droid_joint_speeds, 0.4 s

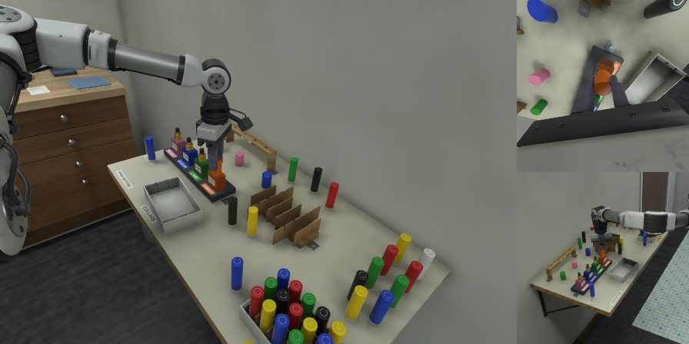R joints -76 108 99 106 75 77 -152, 684 193 101, 0 0 -100, -82 -57 0, 27. Torso joints 651. Base. Camera 323 -357 521, 57 60 -56, 76 -65 7

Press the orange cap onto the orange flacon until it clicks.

[-0.01, 0.02, -0.02, 0.00, -0.03, 0.01, 0.00, 1.00, -0.002, 0.000, 0.000, 0.000]
